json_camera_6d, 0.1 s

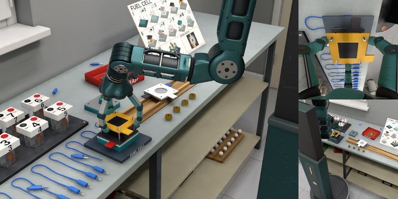R -96 63 1268, 0 88 48, 41 44 -80, 94, tips 0 -59 152, 50 29 152, -43 25 152. Base. Camera 744, 0 -88 -48
{"arm": {"position": [-0.096, 0.063, 1.268], "rotation": [0.914, -0.192, 0.357, 0.405, 0.436, -0.803], "gripper": 0.094, "thumb": [0.000, -0.059, 0.152], "index": [0.050, 0.029, 0.152], "middle": [-0.043, 0.025, 0.152]}, "base": [0.000, 0.000, 0.000]}

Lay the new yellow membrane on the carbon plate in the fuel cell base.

{"arm": {"position": [-0.096, 0.065, 1.268], "rotation": [0.914, -0.193, 0.356, 0.405, 0.436, -0.804], "gripper": 0.079, "thumb": [0.000, -0.045, 0.152], "index": [0.037, 0.014, 0.151], "middle": [-0.038, 0.014, 0.151]}, "base": [0.000, 0.000, 0.000]}
